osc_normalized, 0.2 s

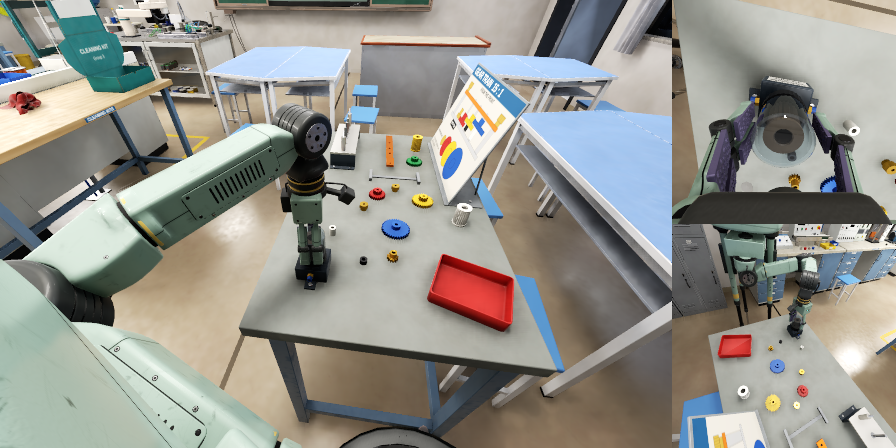R 529 302 85, 0 0 -100, 82 57 0, 66. Base. Camera 226 45 495, 63 40 -67, 54 -84 0

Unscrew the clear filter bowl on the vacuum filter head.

[-0.001, 0.001, 0.002, 0.000, 0.002, -0.656, -0.10, 0.000, 0.000, 0.000]
